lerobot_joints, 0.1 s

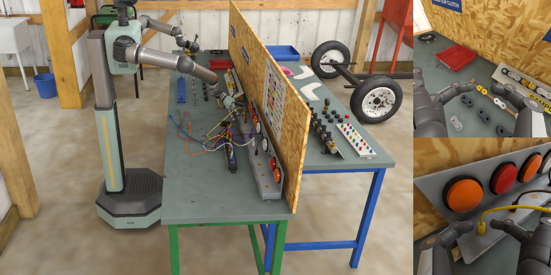R joints 82 14 -120 66 -51 -57 -98, 772 -232 62, 76 -46 -46, -51 -86 2, 26, tips 0 -23 129, 23 102 130, 0 21 131, -23 102 129. L joints 65 87 -76 125 -42 -63 -134, 562 517 227, 73 50 -47, 57 -82 1, 25, tips 0 23 129, 23 -102 129, 0 -20 131, -23 -103 129. Torso joints 822. Base. Camera 419 -2284 1057, 5 87 -49, 100 -6 0
{"right_j1.pos": 82.2, "right_j2.pos": 14.3, "right_j3.pos": -120.4, "right_j4.pos": 65.8, "right_j5.pos": -51.4, "right_j6.pos": -57.2, "right_j7.pos": -97.8, "right_grip.pos": 20, "right_thumb_x.pos": 0.0, "right_thumb_y.pos": -22.6, "right_thumb_z.pos": 129.1, "right_index_x.pos": 23.0, "right_index_y.pos": 102.1, "right_index_z.pos": 129.5, "right_middle_x.pos": 0.0, "right_middle_y.pos": 20.6, "right_middle_z.pos": 130.9, "right_ring_x.pos": -23.0, "right_ring_y.pos": 102.4, "right_ring_z.pos": 129.1, "left_j1.pos": 64.6, "left_j2.pos": 87.2, "left_j3.pos": -75.9, "left_j4.pos": 124.9, "left_j5.pos": -42.4, "left_j6.pos": -63.0, "left_j7.pos": -134.0, "left_grip.pos": 20, "left_thumb_x.pos": 0.0, "left_thumb_y.pos": 22.7, "left_thumb_z.pos": 129.0, "left_index_x.pos": 23.0, "left_index_y.pos": -102.3, "left_index_z.pos": 129.3, "left_middle_x.pos": 0.0, "left_middle_y.pos": -20.3, "left_middle_z.pos": 130.5, "left_ring_x.pos": -23.0, "left_ring_y.pos": -102.8, "left_ring_z.pos": 129.0, "t1.pos": 822.1, "forward.pos": 0.0, "left.pos": 0.0, "turn_left.pos": 0.0}

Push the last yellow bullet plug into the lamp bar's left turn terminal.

{"right_j1.pos": 82.8, "right_j2.pos": 14.8, "right_j3.pos": -120.0, "right_j4.pos": 66.6, "right_j5.pos": -52.3, "right_j6.pos": -57.2, "right_j7.pos": -97.6, "right_grip.pos": 20, "right_thumb_x.pos": 0.0, "right_thumb_y.pos": -22.5, "right_thumb_z.pos": 129.1, "right_index_x.pos": 23.0, "right_index_y.pos": 102.3, "right_index_z.pos": 129.4, "right_middle_x.pos": 0.0, "right_middle_y.pos": 21.1, "right_middle_z.pos": 131.2, "right_ring_x.pos": -23.0, "right_ring_y.pos": 102.9, "right_ring_z.pos": 128.6, "left_j1.pos": 64.6, "left_j2.pos": 87.2, "left_j3.pos": -75.9, "left_j4.pos": 124.9, "left_j5.pos": -42.4, "left_j6.pos": -63.0, "left_j7.pos": -134.0, "left_grip.pos": 20, "left_thumb_x.pos": 0.0, "left_thumb_y.pos": 23.0, "left_thumb_z.pos": 129.2, "left_index_x.pos": 23.0, "left_index_y.pos": -101.8, "left_index_z.pos": 129.5, "left_middle_x.pos": 0.0, "left_middle_y.pos": -20.4, "left_middle_z.pos": 130.5, "left_ring_x.pos": -23.0, "left_ring_y.pos": -102.9, "left_ring_z.pos": 128.7, "t1.pos": 822.1, "forward.pos": 0.0, "left.pos": 0.0, "turn_left.pos": 0.0}
